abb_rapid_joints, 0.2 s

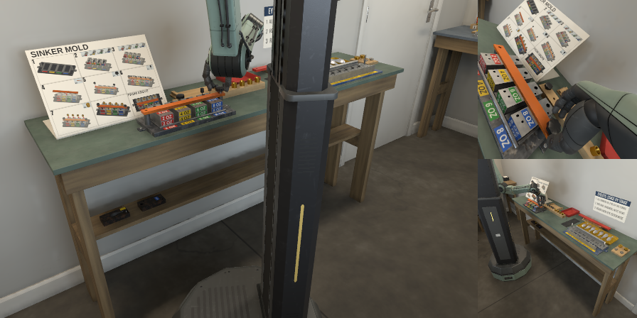R joints 108 12 88 37 -87 -70, 56 -500 952, 2 -2 -100, 81 -58 3, 44, tips 15 23 149, 31 86 150, 8 86 150, -13 48 80. Torso joints 832. Base. Camera 126 900 1420, -9 -87 -49, -99 11 -1
MoveAbsJ [107.7,11.7,88.2,36.6,-86.9,-70.0], vmax, fine, tool0;
g_MoveTo 44.1;
Set_thumb [15.2,23.1,148.9];
Set_index [30.7,86.4,150.1];
Set_middle [8.5,86.3,149.8];
Set_ring [-13.4,48.1,79.6];
Set_torso [831.9];
Set_base [0.0,0.0,0.0];

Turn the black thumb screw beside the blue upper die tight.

MoveAbsJ [107.8,10.7,90.1,36.5,-87.8,-69.5], vmax, fine, tool0;
g_MoveTo 44.3;
Set_thumb [19.0,23.7,148.9];
Set_index [30.7,87.0,150.2];
Set_ring [-13.4,48.8,79.3];
Set_base [0.1,0.0,0.0];
